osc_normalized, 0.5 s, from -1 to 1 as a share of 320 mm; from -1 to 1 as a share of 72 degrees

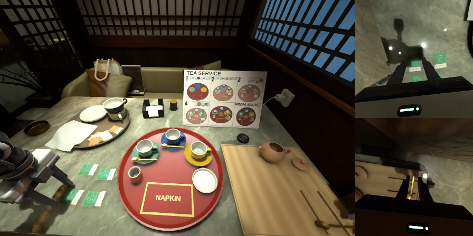R 217 -527 47, 0 0 -100, -100 7 0, 28. L 324 392 34, 1 0 -100, 100 -7 1, 55. Base. Camera 154 -2 515, 75 -1 -66, -2 -100 0

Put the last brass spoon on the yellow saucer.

[-0.001, -0.003, -0.070, 0.001, 0.000, -0.007, 0.57, 0.000, 0.000, 0.000, 0.000, 0.000, 0.000, 0.14, 0.000, 0.000, 0.000]
